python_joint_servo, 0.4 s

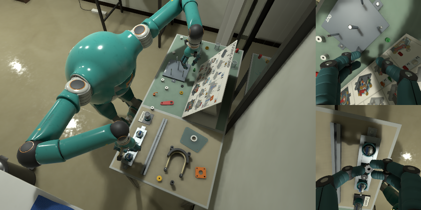R joints 117 97 -74 129 105 -87 -149, 412 -278 79, 0 0 -100, -88 -47 -1, 8, tips 0 -14 130, 12 10 130, -12 12 131. L joints 126 109 -79 132 -70 91 108, 376 323 112, 0 0 -100, 55 84 0, 30, tips 0 24 145, 12 -23 147, -12 -23 147. Torso joints 320. Base. Camera 690 -416 965, -30 41 -86, 81 59 0
right.servo_j([2.044, 1.694, -1.292, 2.246, 1.836, -1.523, -2.609])
right.gripper.move(0.008)
right.move_thumb(0.000, -0.014, 0.130)
right.move_index(0.012, 0.010, 0.130)
right.move_middle(-0.012, 0.012, 0.131)
left.servo_j([2.206, 1.899, -1.384, 2.301, -1.214, 1.591, 1.888])
left.gripper.move(0.030)
left.move_thumb(0.000, 0.024, 0.145)
left.move_index(0.012, -0.023, 0.147)
left.move_middle(-0.012, -0.023, 0.147)
torso.move(0.320)
base.move(0.000, 0.000, 0.000)

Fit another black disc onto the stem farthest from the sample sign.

right.servo_j([2.016, 1.704, -1.305, 2.232, 1.806, -1.512, -2.623])
right.gripper.move(0.000)
right.move_thumb(0.000, -0.013, 0.128)
right.move_index(0.012, 0.009, 0.130)
right.move_middle(-0.012, 0.009, 0.129)
left.move_thumb(0.000, 0.024, 0.146)
